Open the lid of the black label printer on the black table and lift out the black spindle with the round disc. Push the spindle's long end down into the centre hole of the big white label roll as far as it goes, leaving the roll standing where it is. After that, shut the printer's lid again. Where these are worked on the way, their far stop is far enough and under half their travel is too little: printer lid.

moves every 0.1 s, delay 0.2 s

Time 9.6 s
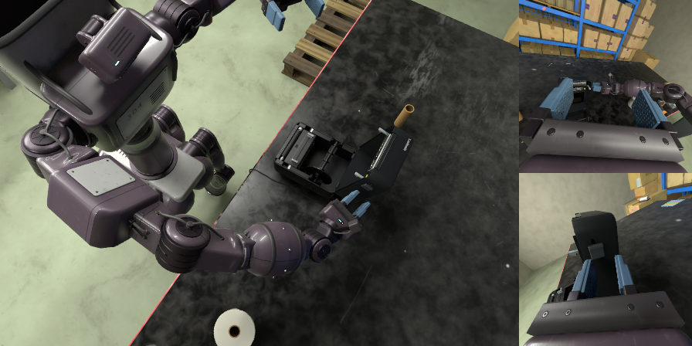C568 R570732324578496562561523424032e459693281 L526650402549507413414488450094e506697513

R488519510512520504500e481544491
R487516514510518507500e484539497
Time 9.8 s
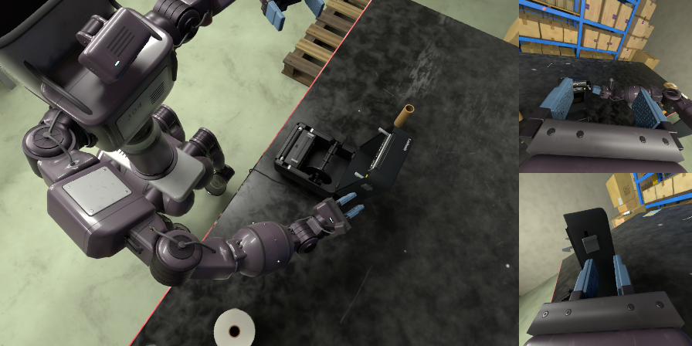C568 R569735324586490550550529419028e456699279 L525650402549507413414488450094e506697513

R486515516508516509500
R486511518506514511500
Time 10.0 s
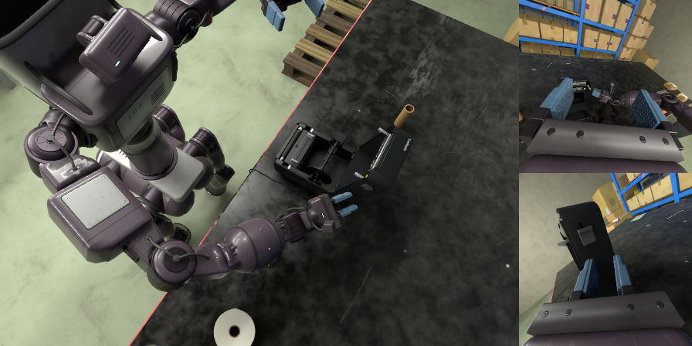C568 R566739326593489536538537415028e452708277 L525650402549507413414488450094e506697513

R486511520505512512497
R484512523504512515500
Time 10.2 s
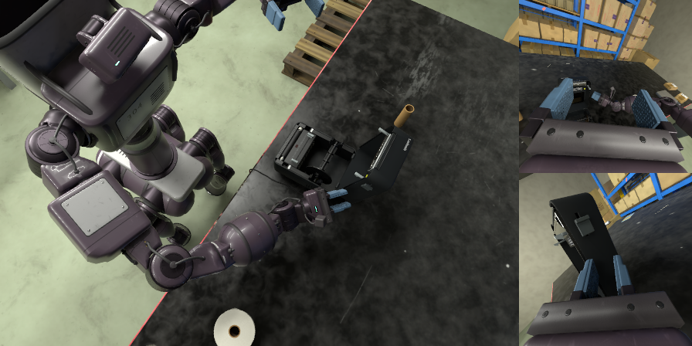C568 R563742329597493524525544414028e450714277 L525650402549507413414488450094e506697513

R482512525502512519496
R479510529500512523500
